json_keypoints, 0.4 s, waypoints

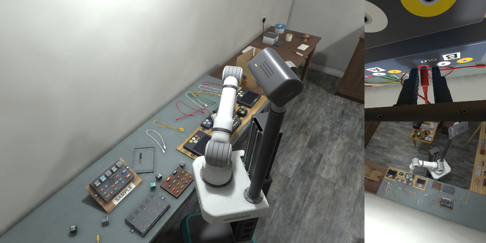R -57 -577 59, 37 -66 -65, 88 48 1, 18. Base. Camera 314 731 1279, -9 -73 -68, -99 16 -4
{"arm": {"points": [-101.6, -497.6, 137.4, -74.3, -586.5, 59.1, -40.4, -568.2, 59.6]}, "base": [0.0, 0.0, 0.000]}

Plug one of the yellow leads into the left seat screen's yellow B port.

{"arm": {"points": [-107.5, -485.8, 148.8, -80.4, -574.7, 70.5, -46.5, -556.4, 70.8]}, "base": [-0.3, 0.0, 0.000]}
